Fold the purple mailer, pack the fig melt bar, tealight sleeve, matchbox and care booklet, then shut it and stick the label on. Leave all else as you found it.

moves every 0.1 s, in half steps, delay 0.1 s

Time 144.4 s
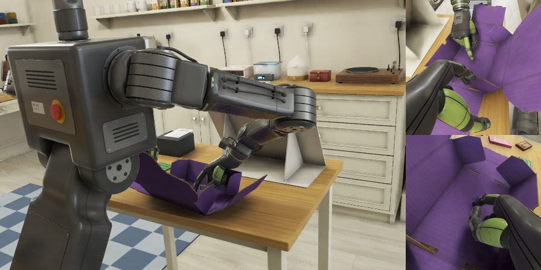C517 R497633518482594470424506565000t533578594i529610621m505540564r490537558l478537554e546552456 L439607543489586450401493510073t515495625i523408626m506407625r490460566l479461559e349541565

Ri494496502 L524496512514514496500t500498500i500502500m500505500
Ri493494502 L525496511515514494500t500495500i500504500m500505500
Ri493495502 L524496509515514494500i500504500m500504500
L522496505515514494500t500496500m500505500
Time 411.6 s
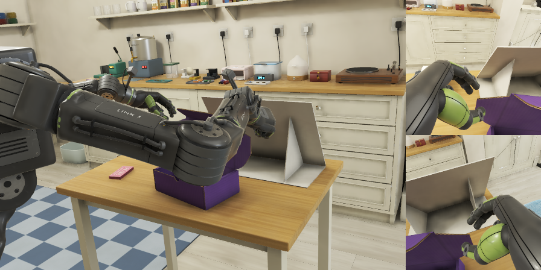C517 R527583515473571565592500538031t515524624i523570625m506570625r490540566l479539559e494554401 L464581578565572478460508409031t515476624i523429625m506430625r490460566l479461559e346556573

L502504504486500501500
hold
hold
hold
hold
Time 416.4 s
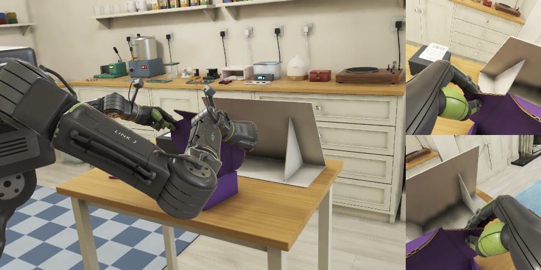C517 R519590519494561579600499508000t514539623i523551624m505554626r490541558l479541553e486570404 L468590571579561492490500401000t513461624i524450625m507444625r490460558l479460553e353570565

R474502499517528501500m500489495r499501499l500501498e467546514 L498500475499472483500t505486495m499509496r500499499l500499498e523538470
R472502502518526500500 L499502473500474482500e527540465
R469502506520526498500 L503502469501474480500
R467502509520524498500t504511496i499494497r500502499 L506502468504476480500t506488496i497509496r499499499
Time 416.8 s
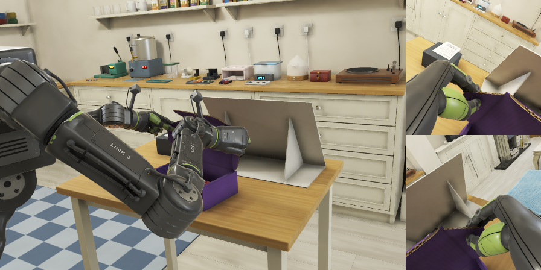C517 R516591518512551585599499487000t514540623i523552625m506555626r490542557l478542551e479579405 L467591568586551509511500401000t513459623i524448626m507445625r490459557l478459551e356579559

R467502511521522497500 L509502468504476480500
R468504513521524497500 L510502469502476478500i497512495r500499499
R470504517522524495500 L516502469505476478500
R472504521521522494500e453532544 L517502470507478480500m499505498r500499499e544524456
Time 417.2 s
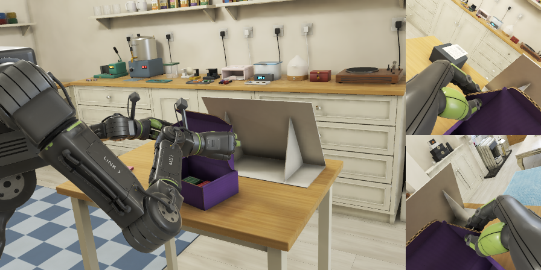C517 R511591520530537588595500468000t515539623i524553625m506552625r490543556l478542551e468590411 L469591563589537527530500405000t515460624i524447626m507447624r490458556l478458551e362587549

R475502521519520493500t501513496i498492497m499493497e460524542 L519502471507482482500
R475502518515516494500 L516502474507486485500t503486495i496511496m499503499
R474508507 L505506475502492494500
R470512496499500502500 L492512472499500502500
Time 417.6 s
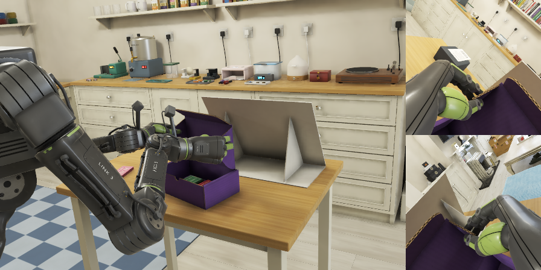C517 R508591522544525586589500454000t516539624i523554625m506553625r490543556l478542551e459595419 L471591560587525542543500410000t517461624i524445627m506446624r490457556l478458551e370592541

R468516489495496503500 L486514470498504506500e488516480
R469520487495496503500 L485518472498504506500t501488495m500506497e485520472
R471522488493494505500 L486520473496504507500e484516476
R473524488491494505500 L485522474495506509500e485510487
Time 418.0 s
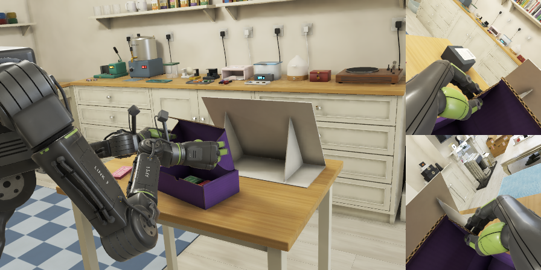C517 R503594518545528585589500454000t516539624i524555625m506554626r490543556l478542551e456597416 L467594555586528543544500410000t516460624i524444627m506445625r490457556l478458551e368595536

R476526488491492505500t501511496m500490495 L487524476495508509500e481506497
R478528489489490507500 L487528478497510510500
R481530489488488505500 L487530481495512512500
R482530490488486505500t500512496i498489496 L487530484494514513500
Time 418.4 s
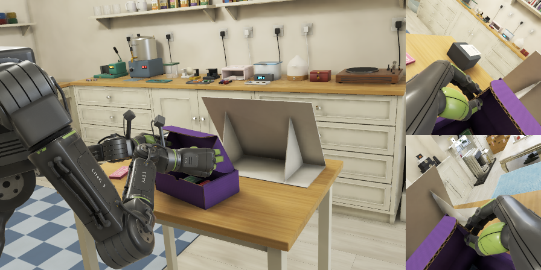C517 R500599514541534585590500457000t516539624i524555625m507554626r490543556l478542551e455598411 L463599551586534539541500409000t516460624i524444627m506446625r490457556l478458551e364596535

R486532491489486507500 L489532488495514512500t501488496i498514494m500504498
R489534491491484505500i498491496e514490470 L491532489497516510500
R491532492489484504500 L492532491497516510500
R491530495492486504500 L494528492497514510500t500490496i497510496m500502499
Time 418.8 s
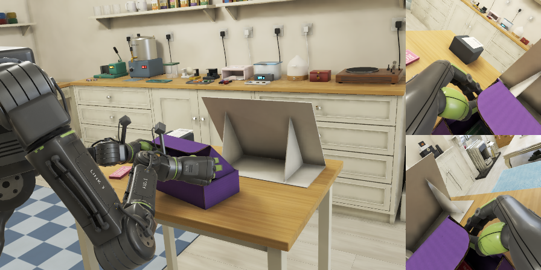C517 R498605511533540585593500464000t516538624i524553625m507553626r490543556l478542551e456597405 L459605550586540531534500406000t516462624i526445626m506447624r490457556l478458551e358597536

R493520499495490503500 L498518493496512507500t500496499i498503499m500501500
Lt500501500i499498500m500498500
Rt501515494m499493496 Lt500502500i500496500m500496500
Lt500504500i500495500m500495500
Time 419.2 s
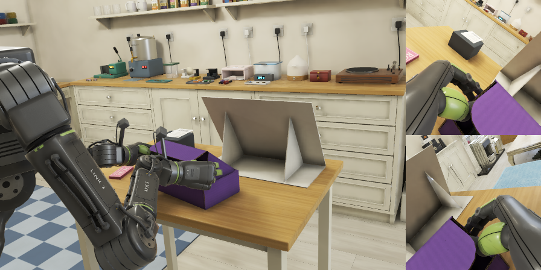C517 R497608510529543586595500468001t515537625i524553624m507553626r490543556l478542551e457596402 L459608549586543526529499404004t516463624i525443627m506446624r490457556l478458551e355596538

Lt499506500i499492499m500493501r500502504l500501504
R496504502 Lt499504500i498494499r500501503l500501503
L498500499i498497499r500502506l501502505
L496498499i499501500r500501504l500501503
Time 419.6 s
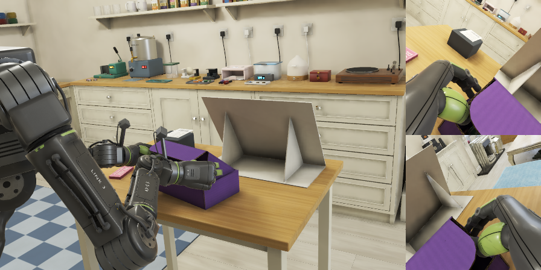C517 R497608510529543586595500468001t516537624i524553624m507552625r490543556l478542551e458596402 L459608549586544525528499404016t516468624i524435626m506439625r490459559l478460554e355596538

L488494493i500503500m500499500
L482490487r500500502l500500502e493498502
R496504502 L479490485r500500502e490498502
L479488485501500498500t500501500r500500502l501500502e488500498
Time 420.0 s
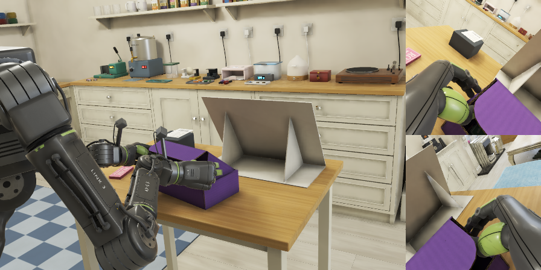C517 R497608510529543586595500468001t516537624i524553624m507552625r490543556l478542551e458596402 L457607547586544525528499404016t515468624i524438625m506438625r490460563l478461557e353596538

L476490488i500499500r500500502l501500502e482500500
L471490497t500502500i500498500m500498500r500500502
L464494512501502498500
L461496525501504496500t500502500i500498500m500497500
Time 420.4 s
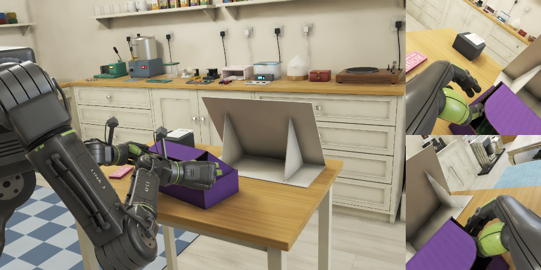C517 R497608510529543586595500469001t516537624i524553624m507552625r490543556l478542551e458596402 L451606545586544525528500404018t515470624i524436625m506437625r490460566l479461559e349595538

L461498527501504496500
L465498523501504496500m500499500
L480498512e476484519
L493498502e494492510
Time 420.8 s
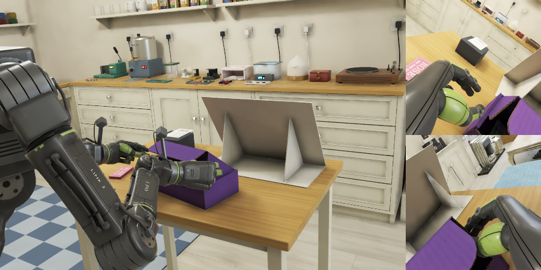C517 R497608510529543586595500468001t516537624i524553624m507552625r490543556l478542551e458596402 L444605551588541523525500403022t515471624i524435625m506434625r490460566l479461559e339592543

L500498500
hold
hold
hold
L509486505502506507500t500501500i500499500
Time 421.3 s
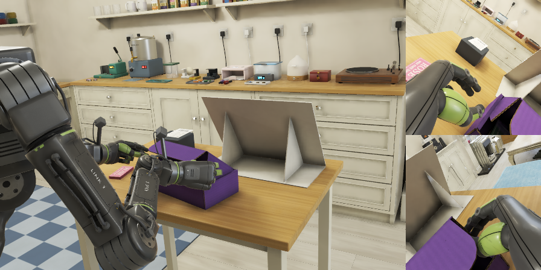C517 R497608510529543586595500469001t516537624i524553624m507552625r490543556l478542551e458596402 L443605551589541523525500403022t515471624i524435625m506434625r490460566l479461559e338590544

L518474513504510517500t500502500i500498500m500498500
L524466518505514525500
L526462519505518528500t500503500i500498500m500498500
L526458519507520529500t500502500
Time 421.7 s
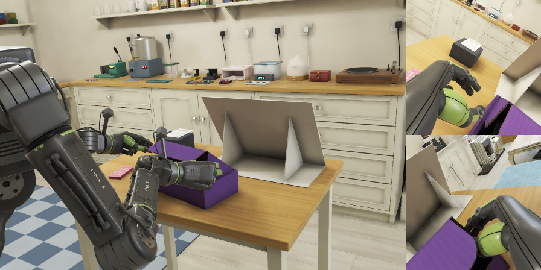C517 R497608510529543586595500468001t516537624i524553624m507552625r490543556l478542551e458596402 L448601554584552517516505401025t515473624i524433625m506433625r490460566l479461559e342588548

L524458518507520529500t500502500i500498500m500498500
L520462514507520529500e531462541
L515464510508520528500t500502500i500498500m500498500e527460539
L513466506507522526500
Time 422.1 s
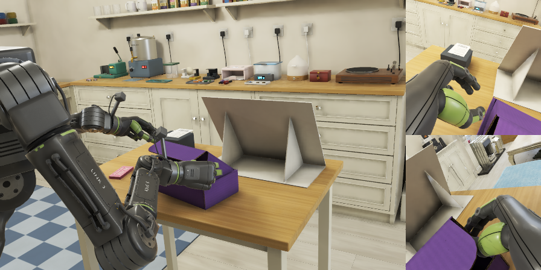C517 R497608510529543586595500468001t516537624i524553624m507552625r490543556l478542551e458596402 L452593557572569508499512401029t515475624i524431625m506431625r490460566l479461559e348581557

L512468502505522528500t500503500i500498500m500498500
L510470498505522528500i500498500
L512474492507522526500t500502500i500498500m500498500
L512480486507522526500i500498500
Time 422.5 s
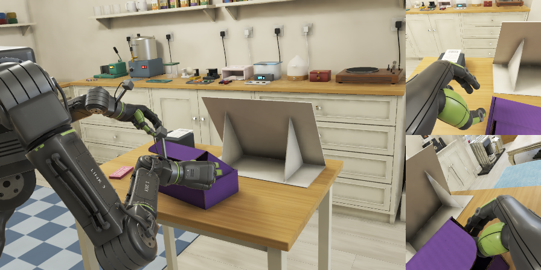C517 R497608510529543586595500468001t516537624i524553624m507552625r490543556l478542551e458596402 L454587557557582500480514403034t515478624i524429625m506429625r490460566l479461559e354573563

L514482480507522526500t500502500i500498500m500498500
L515486476507522526500
L519490469507524526500t500503500i500498500m500498500
L522494464507524526500m500498500
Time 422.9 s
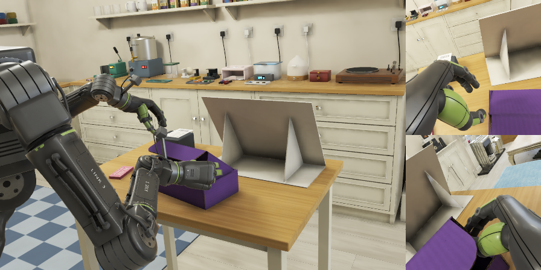C517 R497608510529543586595500468001t516537624i524553624m507552625r490543556l478542551e458596402 L457585553539592496461513409038t515480624i524427625m506427625r490460566l479461559e362568566

L526496457507522526500t500502500i500498500m500498500
L531500450507522526500e570480491
L535504446504524527500t501502500i500498500m500498500
L540506443504524527500
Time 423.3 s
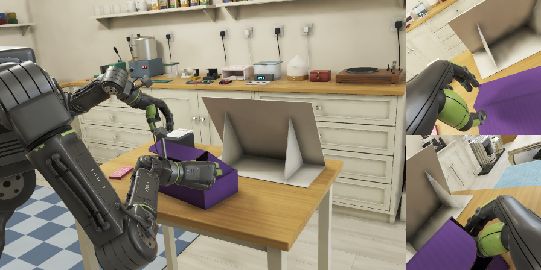C517 R497608510529543586595500468001t516537624i524553624m507552625r490543556l478542551e458596402 L463585543519598495444507418042t514482624i524424626m507424625r490460566l479461559e376564565

L543508439505522525500t500502500i500498500m500498500
L539508444505518522500
L532506456504514517500t500501500
Ri497491497m499495497 L518502473502508510500
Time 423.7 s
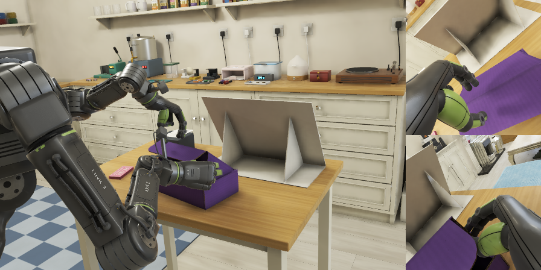C517 R497608510528543586595500469001t516537624i524553624m507552625r490543556l478542551e458596402 L471587531500600497431498428046t515484624i524422625m507422625r490460566l479461559e392561558

hold
hold
hold
hold
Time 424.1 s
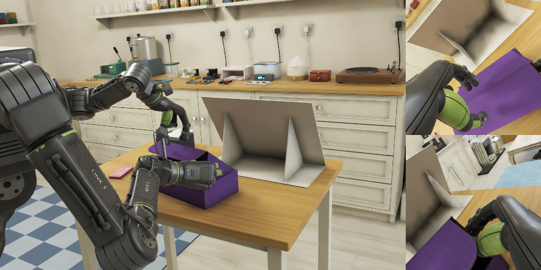C517 R497608510528543586595500469000t516537624i523553625m507552625r490543556l478542551e458596402 L472587529497600497430496429047t515484624i524422625m507422625r490460566l479461559e396560556

hold
L499498502
hold
L499498502
hold
